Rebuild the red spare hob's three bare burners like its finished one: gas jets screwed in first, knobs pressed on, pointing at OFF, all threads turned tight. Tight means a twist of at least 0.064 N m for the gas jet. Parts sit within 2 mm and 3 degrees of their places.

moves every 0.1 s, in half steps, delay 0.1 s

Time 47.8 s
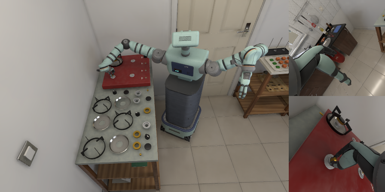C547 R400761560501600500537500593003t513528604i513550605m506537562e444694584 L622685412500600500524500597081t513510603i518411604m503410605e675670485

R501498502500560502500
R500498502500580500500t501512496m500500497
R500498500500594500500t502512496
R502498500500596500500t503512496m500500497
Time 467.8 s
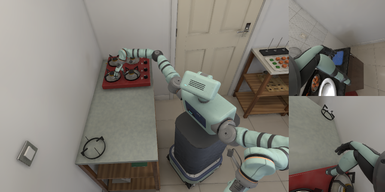C547 R426739527500600500431500428059t513503604i520575606m506575605e511694528 L559685281500600499570501571081t513510603i518411604m503410605e641671315

B531529529
B537537536
B541541540
B542542541
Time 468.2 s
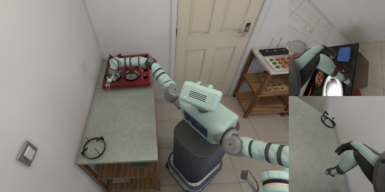C547 R411738489500600500438500421059t513503604i520575606m506575605e498694504 L568686257500600500563500578081t513510603i518411604m503410605e646671302

B541540540
B536536536
B530530530
B523523523
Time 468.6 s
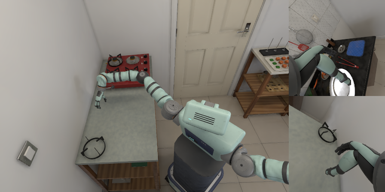C547 R399738445500600501448501415059t513503604i520575606m506575605e483694468 L582686232500600500554500584081t513510603i518411604m503410605e654671286

B514513514
hold
hold
hold
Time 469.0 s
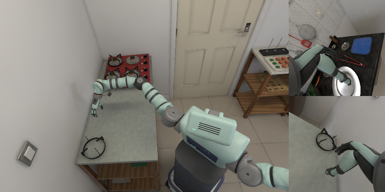C547 R397738431500600501451501413059t513503604i520575606m506575605e479694454 L587686225500600500551500586081t513510603i518411604m503410605e658671281

hold
hold
hold
hold
